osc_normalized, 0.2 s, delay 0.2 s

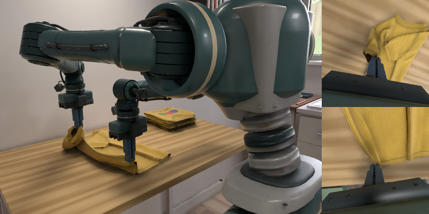R 303 170 859, 0 1 -100, 13 -99 -1, 3. L 566 215 914, 0 0 -100, 13 -99 0, 2. Base. Camera -305 561 1186, 74 -63 -23, -65 -76 -2

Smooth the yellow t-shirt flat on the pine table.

[0.001, -0.006, 0.002, 0.000, 0.000, 0.000, 0.92, 0.003, -0.016, 0.005, -0.001, 0.001, -0.009, 0.93, 0.000, 0.000, 0.000]
